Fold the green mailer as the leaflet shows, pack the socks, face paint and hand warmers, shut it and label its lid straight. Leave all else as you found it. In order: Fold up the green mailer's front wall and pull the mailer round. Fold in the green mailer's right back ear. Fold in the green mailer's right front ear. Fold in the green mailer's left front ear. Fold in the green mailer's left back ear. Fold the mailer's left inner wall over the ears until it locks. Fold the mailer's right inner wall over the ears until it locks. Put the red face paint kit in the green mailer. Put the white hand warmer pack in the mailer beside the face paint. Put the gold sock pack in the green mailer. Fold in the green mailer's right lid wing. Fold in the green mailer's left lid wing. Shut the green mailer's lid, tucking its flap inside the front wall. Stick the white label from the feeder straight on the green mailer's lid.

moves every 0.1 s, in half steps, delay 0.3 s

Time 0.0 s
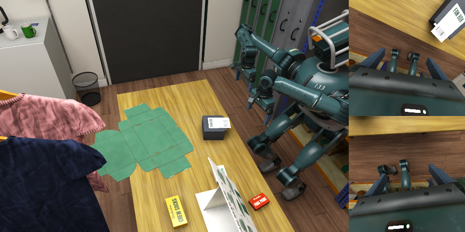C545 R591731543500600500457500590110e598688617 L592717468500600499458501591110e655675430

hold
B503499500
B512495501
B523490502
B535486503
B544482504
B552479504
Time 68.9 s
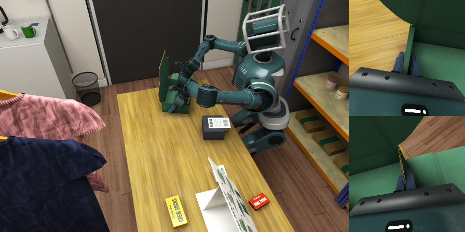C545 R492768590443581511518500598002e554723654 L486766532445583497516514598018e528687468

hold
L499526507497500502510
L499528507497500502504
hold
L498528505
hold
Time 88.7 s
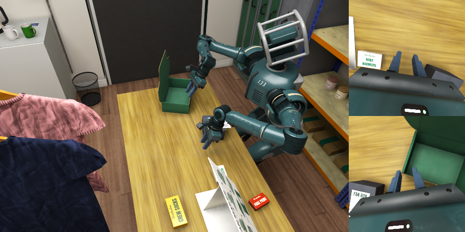C545 R513737531452586483462497593030e539703616 L530748448468595495484500599030e603688405

B494518543
B491524557
B489528565
B489529568
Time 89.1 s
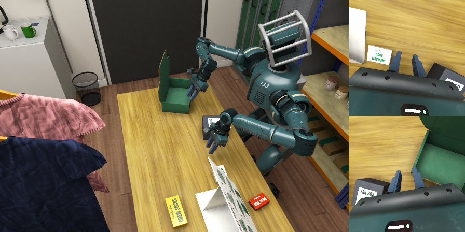C545 R515738522453586480457498590030e537703609 L537748440469595493478500598030e612688401

B489527565
B491523557
B493518545
B496512528
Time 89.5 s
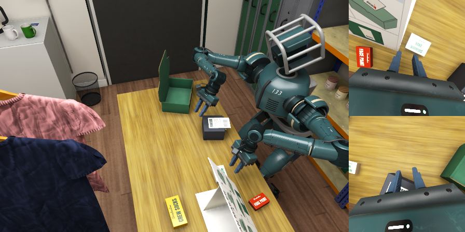C545 R526738488458586471441497580030e530703580 L563748412471595487460500591030e642688389

B498505511
hold
hold
hold
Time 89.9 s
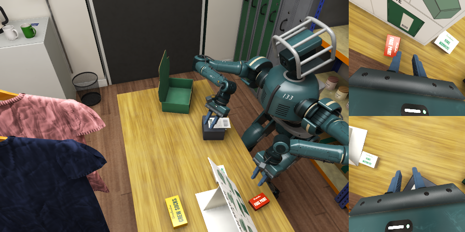C545 R536737470461586467432497573030e529703558 L581748399472595484449500586030e666688385

hold
R502502492502494499540 L504504486502500496540
R505506481502488499540 L509508472505500493540
R507510464503480498540 L517512449506500487540
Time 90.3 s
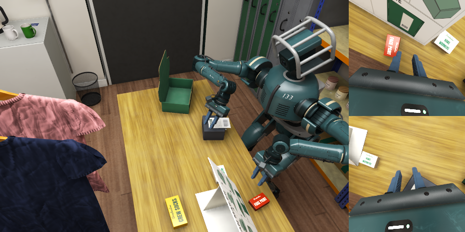C545 R535738471461586467432497573030e529703558 L581748399472595484449500586030e666688385

R510514453506472499540 L522514437509502483537
R512516445508468498537 L519514445508502486500
R515518441507466496500 L513510463506500490500e503520494
R515518441507464496500 L507506480
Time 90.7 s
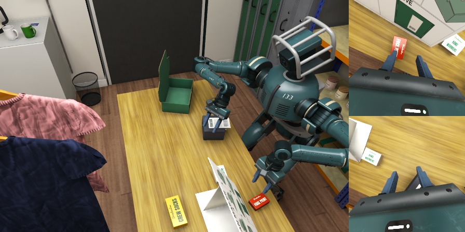C545 R536739465466587465424497565055e529704555 L583749392479597487450500586056e668690384

R514518439507464496500 L502502492501500497500
R514516439507464496500
R515516441507464496500
R515518441508464498500
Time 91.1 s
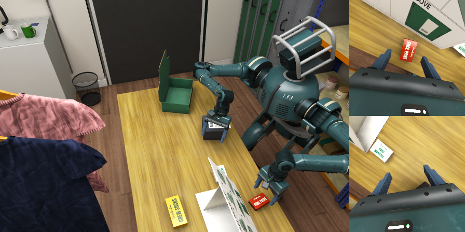C545 R539743453477590462410496543087e530706546 L585751385485598491450500587079e668694383

R514518439508464498500
R514518439507464496500
R513516442507464496500
R514516444505466497500
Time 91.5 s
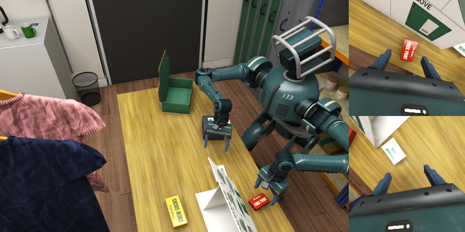C545 R543746440490593464402496518087e532709534 L585751385485599491450500587079e668693383

R514514448505468497500e528500445
R510512460503476498500
R506506474503484501500
R503504489
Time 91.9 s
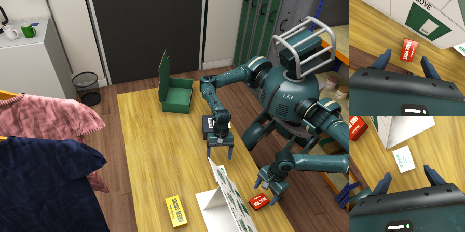C545 R546750428502594467400499492087e537711521 L585751385485599491450500587079e668693383

R501500497500498500500
hold
hold
hold
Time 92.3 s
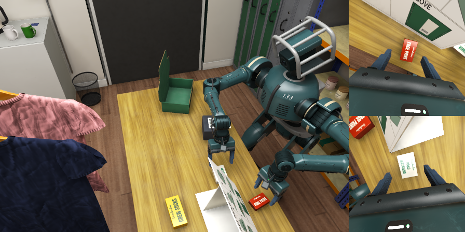C545 R547751423505595470402500482087e541711514 L585751385485599491450500587079e668693383

hold
R499514498 L500514504
R500530496 L499530507
R502550492 L498548508500502500500
R501558490500502500500 L497558506
R501558490 L498558504500502500500
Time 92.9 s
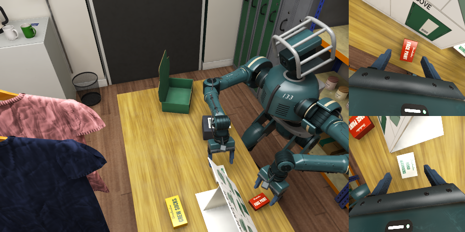C545 R547752423506595469402500482087e541711514 L585752385485598491450500587079e668694383

R501548493 L497550502
R502534496 L498536501
R501522497 L498522501
L500510500
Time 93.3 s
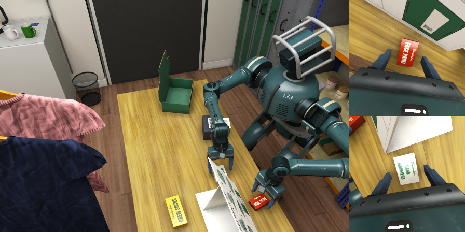C545 R547763421505595469401500483087e542718513 L585763386485599492451500587079e666697382

hold
hold
hold
R500500500
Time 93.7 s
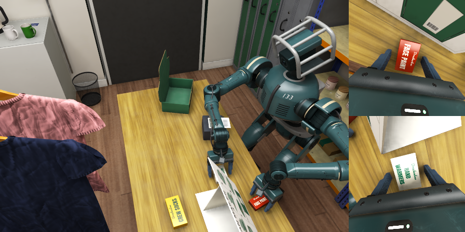C545 R547769420505595469401500483087e542720512 L584769387485599492451500587079e665699382

hold
L498498501
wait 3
R500500500500500500497 L499500498500500500497
L500500500500500500496
R500500500500500500497 L500500500500500500497
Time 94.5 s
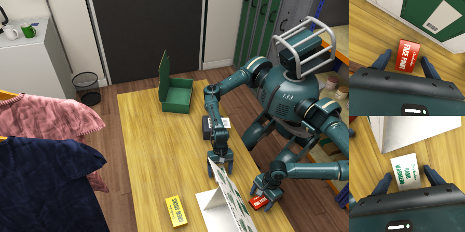C545 R547769420505595469401500483087e542720512 L584768387485599492451500587079e665699382

hold
R500500500500500500497 L500500500500500500497
hold
R500500500500500500497 L500500500500500500497
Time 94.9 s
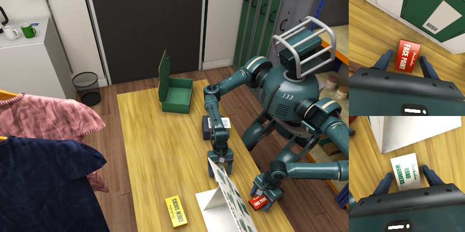C545 R547769420505595469401500483081e542720512 L584768386485598492451500587073e665699382

hold
R500500500500500500497 L500500500500500500497
hold
R500500500500500500497 L500500500500500500497
